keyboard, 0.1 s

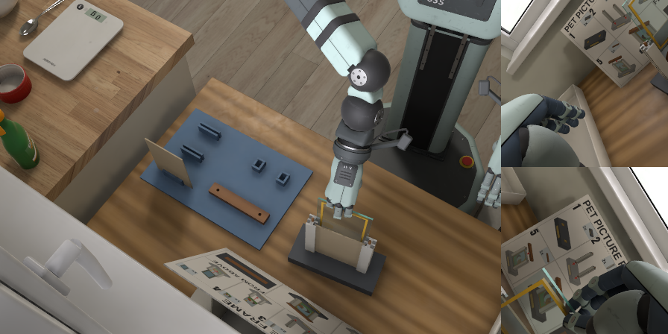R 97 1023 449, -4 100 -4, -32 -5 -95, 0, tips 13 34 105, 20 46 105, 5 44 105, -8 37 46. L 367 1009 497, 0 100 0, 42 0 91, 81, tips 13 10 103, 18 -89 104, 3 -89 105, -11 -90 102. Base. Camera 1311, -7 88 47, 100 8 0

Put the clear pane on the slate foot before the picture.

R> f13 s1
